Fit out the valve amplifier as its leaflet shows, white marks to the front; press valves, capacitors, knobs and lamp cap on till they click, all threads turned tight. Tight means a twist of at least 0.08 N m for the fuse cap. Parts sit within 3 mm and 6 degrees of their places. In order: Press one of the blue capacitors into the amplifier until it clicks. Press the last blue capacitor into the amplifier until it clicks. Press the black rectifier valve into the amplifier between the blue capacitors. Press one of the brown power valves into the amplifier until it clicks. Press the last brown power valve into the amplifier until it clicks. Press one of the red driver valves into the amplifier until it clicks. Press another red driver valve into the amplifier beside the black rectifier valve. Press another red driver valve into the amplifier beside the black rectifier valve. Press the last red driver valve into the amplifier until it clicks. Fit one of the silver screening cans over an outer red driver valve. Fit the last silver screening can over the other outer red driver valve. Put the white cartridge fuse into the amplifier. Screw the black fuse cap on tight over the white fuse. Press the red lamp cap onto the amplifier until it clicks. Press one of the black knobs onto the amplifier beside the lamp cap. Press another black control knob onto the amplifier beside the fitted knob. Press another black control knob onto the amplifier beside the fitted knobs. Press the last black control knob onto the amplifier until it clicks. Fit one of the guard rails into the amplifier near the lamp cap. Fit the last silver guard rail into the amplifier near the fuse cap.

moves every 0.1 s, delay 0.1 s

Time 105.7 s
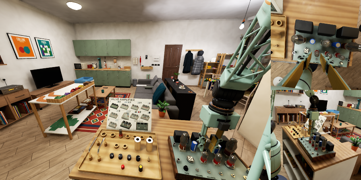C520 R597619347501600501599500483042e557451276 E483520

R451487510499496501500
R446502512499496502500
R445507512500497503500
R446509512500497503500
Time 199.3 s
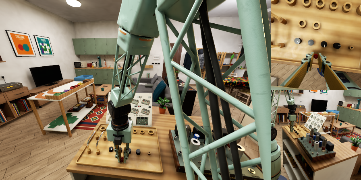C520 R479642348499600500599501488020e515457296 E483520

R526470497
R540474496500501499500
R550482494
R554489493
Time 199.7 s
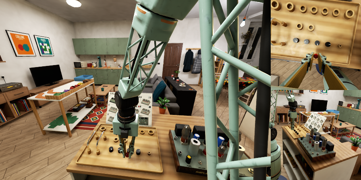C520 R492629346497600501599503487020e530452280 E483520

R556492493
R556492492
R554492492500501496500
R552493493
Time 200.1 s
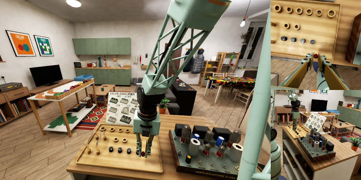C520 R512626344496600501599504487020e538450271 E483520

R550493493
R549493493499501495500
R547493493
R546494494
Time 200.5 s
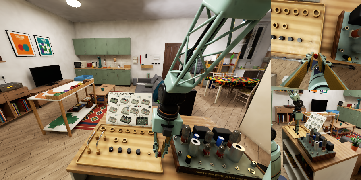C520 R533622340496600501599504486020e543449262 E483520

R545494494
R545494494
R545494494499501496500
R545494493
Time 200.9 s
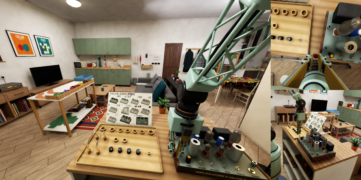C520 R552619338496600501599504485020e545449257 E483520

R545494493
R545494494499501495500
R546494494
R547493494
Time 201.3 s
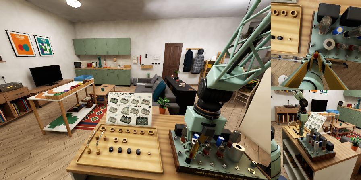C520 R571616335496600502599504484020e545449255 E483520

R548493494
R549493493498501496500
R551493493
R554493493
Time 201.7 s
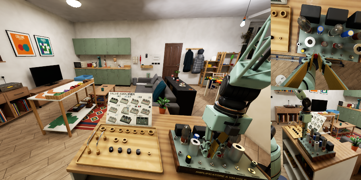C520 R594613332497600502599504483020e548449258 E483520

R556492492
R556492492498501497500
R556494493
R556498493
